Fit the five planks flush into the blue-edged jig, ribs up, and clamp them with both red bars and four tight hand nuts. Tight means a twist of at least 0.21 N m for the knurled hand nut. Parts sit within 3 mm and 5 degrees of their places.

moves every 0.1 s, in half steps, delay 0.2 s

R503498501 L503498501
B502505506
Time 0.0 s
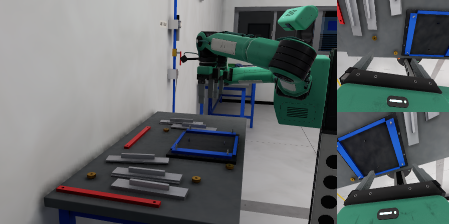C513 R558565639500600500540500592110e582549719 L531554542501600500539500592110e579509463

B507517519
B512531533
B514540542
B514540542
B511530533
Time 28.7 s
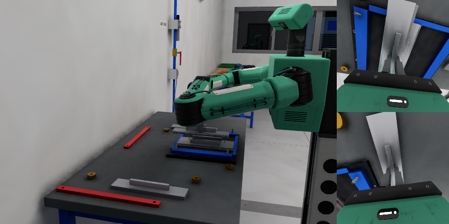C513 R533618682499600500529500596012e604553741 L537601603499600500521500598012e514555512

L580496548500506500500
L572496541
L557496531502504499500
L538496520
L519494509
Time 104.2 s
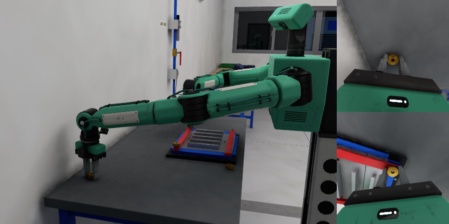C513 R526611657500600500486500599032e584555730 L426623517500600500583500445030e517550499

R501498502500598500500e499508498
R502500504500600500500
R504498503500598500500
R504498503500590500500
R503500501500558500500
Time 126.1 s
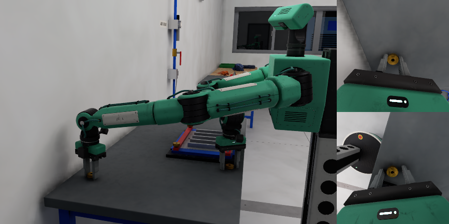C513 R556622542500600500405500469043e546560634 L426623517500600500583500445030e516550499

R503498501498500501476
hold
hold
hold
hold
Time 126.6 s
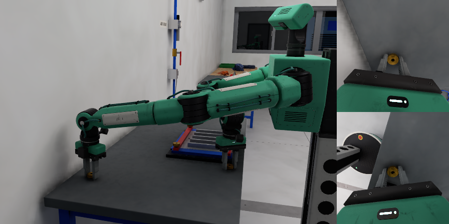C513 R556622542500600500405500469031e546560634 L426623517500600500583500445030e516550499

hold
R502482504 L505480502
R502462504 L505458502
R504440503 L510434502500498500500
R505426511503494501500 L518418505500490500500
R505432539501478502500 L546428518500466500500e519462447
R509448571500462500500e488468568 L577450532500440500500e528468427
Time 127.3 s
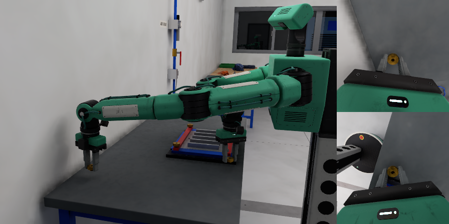C513 R556612543500600500405500469031e545556635 L426613517500600500584500446030e517546496

R510470592500452500500e490474587 L594474540501428497500e537484429
R510488601502446499500 L600490543501422497500e535498439
R509500604502444499500 L602500543501420497500e530502451
R508500602502446499500 L600500543504420498500
R511500603502446499500 L600500543504420498500
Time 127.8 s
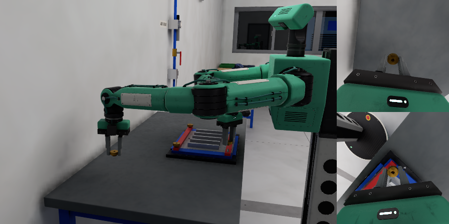C513 R558603564499600500425499433031e543548653 L448604526499600499600501504030e526539477

R511500603502444499500 L602500543501422497500e521498470
R509500604502444499500 L600498543501422497500
R509498604500446500500 L600498543501420497500
R510498601500446500500 L600498543501420497500
R510500601502444499500 L600500543502420499500
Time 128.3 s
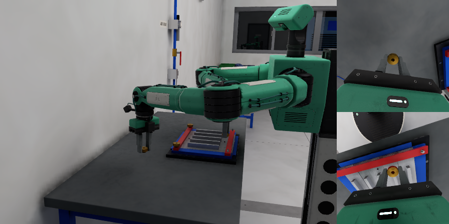C513 R561603595500600500474500403031e549545687 L478604539499600499565501576030e534539465

R510500601502444499500 L599500542502420499500e505500496
R510500601500446500500 L599502542501420497500
R508498602501446502500 L600500543501420497500
R510498601503446501500 L601500545502420499500
R510498601502444499500 L600500543502422499500e487502515
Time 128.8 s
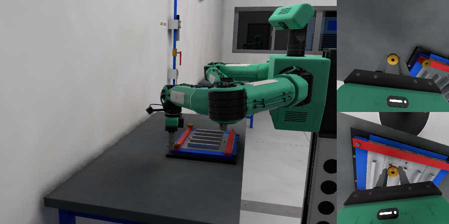C513 R563603621500600500521500402031e562543710 L502604549499600499501501600030e536539463

R510500601500446500500 L599500542501422497500
R509500595500450500500e599484575 L592500541501426497500
R508498582502454499500 L583500536502434499500
R505498562502464499500 L564500527500448500500
R504498542500476500500 L543498517500464500500
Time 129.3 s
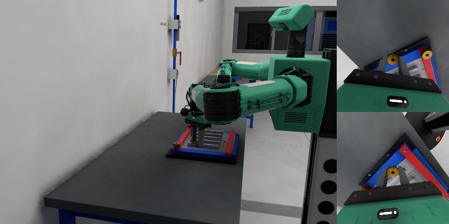C513 R566604650500600500569500428031e593538737 L530604561500600500430500572030e532542468

R503498521501488502500 L522500509502482499500
hold
R501498497502500499500
hold
L502498499
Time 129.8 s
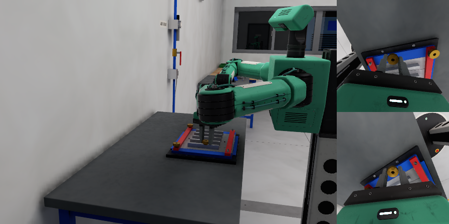C513 R566603655499600500577501436031e600538741 L536604564500600500419500559030e530543471

hold
hold
L502500499
hold
L501500497
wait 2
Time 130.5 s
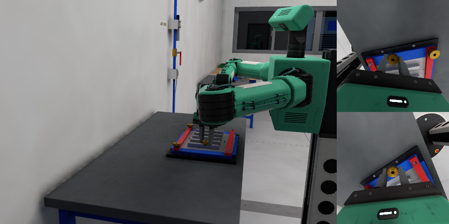C513 R566603655500600501577500436031e599538741 L536605564500600500420500559030e530543471

hold
B496501500
B484503499
B469505499
B458507499
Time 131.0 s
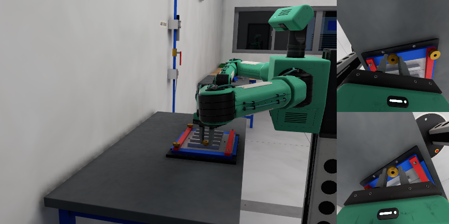C513 R567604655500600500577500436031e600538740 L536605563500600500420500559030e531543470

B456507498
L502498499 B463506498
R493502503 B476503499
hold
hold
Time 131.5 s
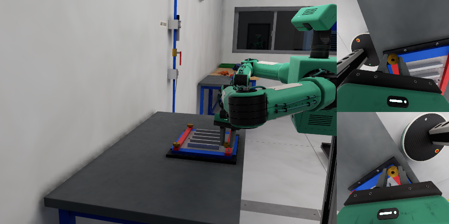C513 R589603646499600501576501435031e621538732 L558604554499600501420499560030e551543462

hold
hold
hold
hold
hold
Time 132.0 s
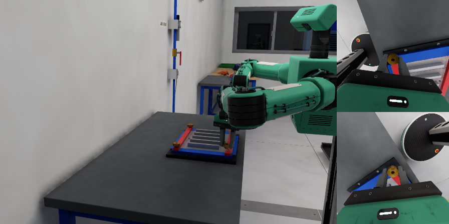C513 R587603647500600500576500435031e622538732 L557605555500600500420500560030e550543462

hold
hold
hold
R495500494 L507498510
R483502488 L508500523
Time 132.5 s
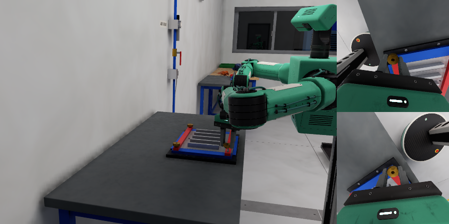C513 R588603647500600500576500435031e622538732 L557605555500600500420500560030e551543462

R471504485 L512502534
R467506482 L514502540
R477510484498500501500 L510506531
R489512490 L506512517
R497512495 L505514506
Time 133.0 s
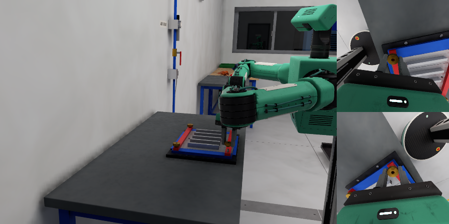C513 R581605643500600500576500435031e615539729 L559606563500600500420500560030e546544470

R499512498 L504512500
R500510500 L502510499
R503510501 L500510500
R503512501 L503510501
R502512499500508500500 L503510501500508500500
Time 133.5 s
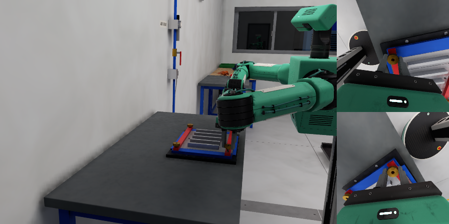C513 R580609643500600500576500435031e614542728 L560610564500600500420500560030e544547473

R502506499500548500500 L502506499498548501500e496492502
R502502499500592500500 L504502498500590500500
R502502499500612500500e500510500 L504502498500608500500
R502502499500614500500 L504502498498612501500
R502502499500614500500 L502502499498612501500e496486502
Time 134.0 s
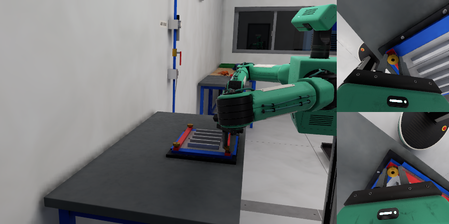C513 R580610643500600500539500408031e614543728 L560611564500600500454500589030e544546473

R502502499500616500500 L502502499500612500500
R502502499500616500500 L502502499498614501500
R502502499498616501500 L501502497498614501500e497484504
R504502498498616501500 L501502497498612501500
R504502498500616500500e500512500 L501500497498612501500
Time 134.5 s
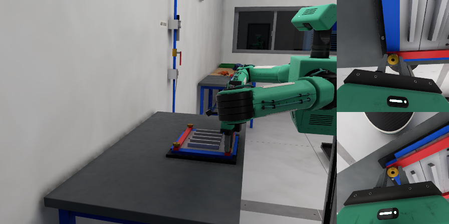C513 R580610643500600500436500423031e615547728 L560611564500600500556500583030e544543473

R504502498500614500500 L502500499498612501500
R504502498498614501500 L500500500498612501500e495488504
R504502498498616501500 L500500500498612501500
R503502496497616499500e501514497 L500500500499612503500
R503502496499614498500 L500500500499612503500
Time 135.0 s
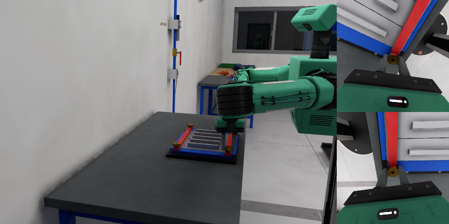C513 R580610643499600500402499521031e615550728 L559611563500600500600500491030e544539473

R503502496500614500500 L500500500499612503500e497486508
R503502496498616501500e502512499 L501500502499612503500
R503502496497616499500 L501500502501612502500
R501500497497616499500 L501500502500612500500
R501500497498616501500 L501500502500612500500e498488505
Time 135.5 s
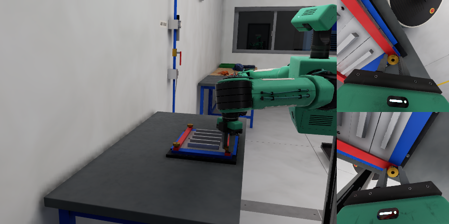C513 R580611643500600501484499599031e616554728 L559611564500600500530500405030e543535474

R501500497498614501500e501512497 L501500502501612502500
R501500497498614501500 L503500501501612502500
R501500497498616501500 L503500501500610500500
R501500497498616501500 L504500503498610501500e495492509
R501500497498614501500 L504500503499612503500
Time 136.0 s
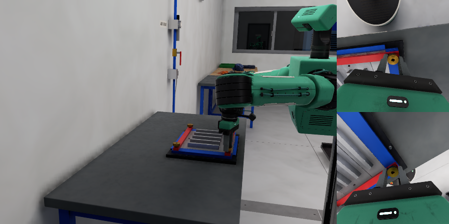C513 R580611643500600501580499559031e616558727 L559611564500600500431500428030e543532476

R501500497498606501500e504512500 L504500503500604500500e497488508
R501500497499566503500 L503500501500564500500
R501500497499524503500 L503500501501522502500
hold
L503500501500500500500
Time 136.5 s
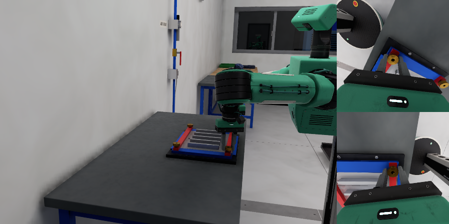C513 R580611643500600501600500491031e617561727 L559611564500600500400500491030e542530476

hold
hold
R501500497498450501515 L503500501500450500514
R501500497498402501509 L503500501500402500509
R502500499501384502500 L502498499501386502500
R503496501501382502500e497480504 L501498497501384502500e500508496
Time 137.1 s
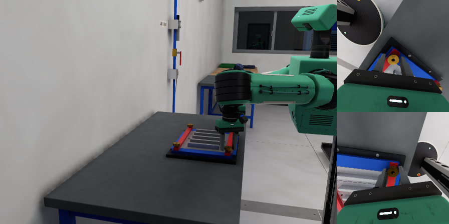C513 R580611643500600500599500516044e617560727 L559612564500600500406500467044e542531477

R503496501500384500500 L503498496502384499500
R502496499500384500500 L501498497502386499500
R504496498500384500500e496484502 L501498497500386500505e501508497
R504496498500384500500 L501498497500386500500
R503498501501384502500 L504498498500384500500
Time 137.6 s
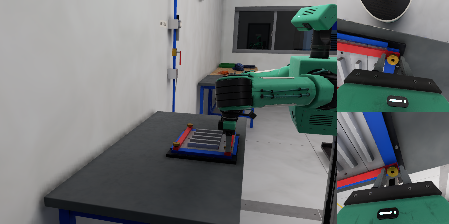C513 R580610643500600500518500598040e617555728 L559611564500600500498500400039e543534475

R502498499501384502500e496484500 L504498498500384500500e499510498
R502498499502382499500 L502498499500386500500
R502498499502382499500 L500498500500386500500
R502498499500384500500 L502500499502386499500
R502500499500384500500e499488503 L502500499503386501500e499512498
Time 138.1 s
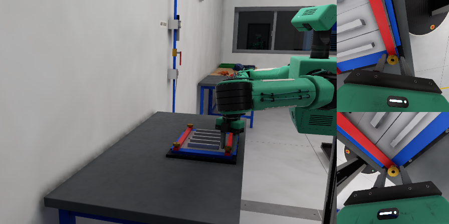C513 R580610643500600500419500559040e616552728 L559611564500600500588500453039e543538474

R502500499501384502500 L502498499500384500500
R503498501501384502500 L503498501500384500500e498508501
R503498501500384500500 L503500501500386500500
R500498500500384500500e495482498 L502498499502386499500
R502498499501384502500 L502498499502386499500
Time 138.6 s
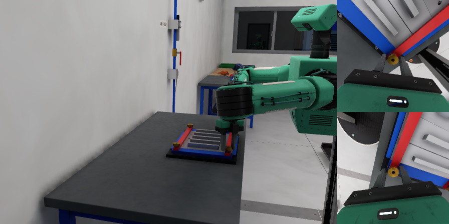C513 R580610643500600500411500454040e615549728 L559611564500600500582501557039e543541474

R502498499501384502500 L502500499500386500500e500512500
R502498499500384500500 L502500499500386500500
R502498499500382500500 L502500499503386501500e503508496
R502500499500384500500 L502500499503384501500
R502498499501384502500 L502496499500384500500
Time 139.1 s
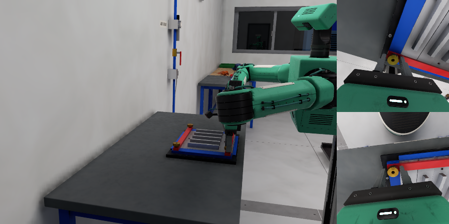C513 R580610643500600500491500400040e615545728 L559611564500600500497500600039e544544473

R502498499501384502500e496488497 L502498499500386500500
R502500499500400500477 L502500499502402499478
R502500499500482500500 L502498499502484499500
R504500498500570500500 L502500499500572500500
R504500498500612500500e500508500 L502498499498610501500e494484505
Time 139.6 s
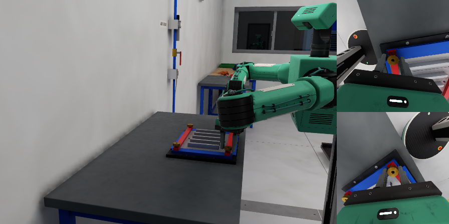C513 R580610643500600500577500436031e614542728 L559611564500600500417500556031e545547472

R504500498500620500500 L502498499498618501500
R504500498499620498500 L504498498500618500500
R504500498498620501500 L504498498500618500500e499488503
R504500498498620501500 L504498498498618501500
R504500500497620499500e502508499 L504498498498618501500e500484504
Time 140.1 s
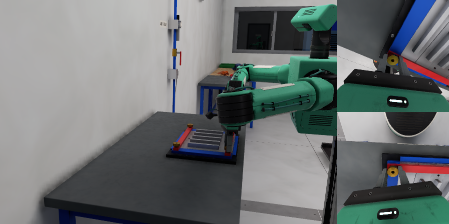C513 R580610643499600500473500404031e614546728 L559611564500600500518500598031e544543473

R504500500499618498500 L504498498498616501500
R504500500500618500500 L503498496498616501500e498488505
R504500500500618500500 L503498496498618501500
R504500500499618498500 L503498496499618503500e496484506
R504500500499618498500 L503498496499618503500
